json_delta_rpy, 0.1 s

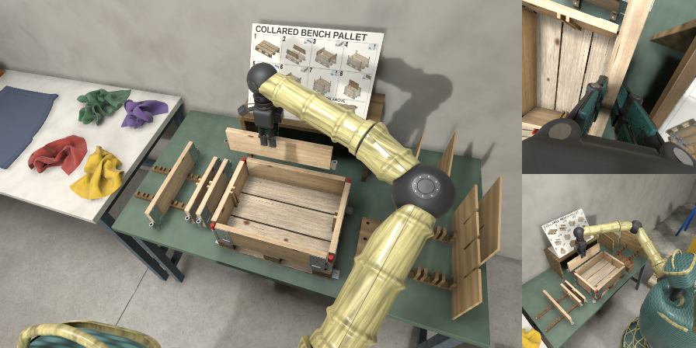R 800 -196 305, 0 1 -100, 95 -32 -1, 18. Base. Camera 87 -257 1062, 60 9 -79, 1 -99 -11

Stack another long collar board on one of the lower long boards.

{"arm": {"position": {"x": -2.6, "y": -13.8, "z": -1.2}, "grip": 0.00}}
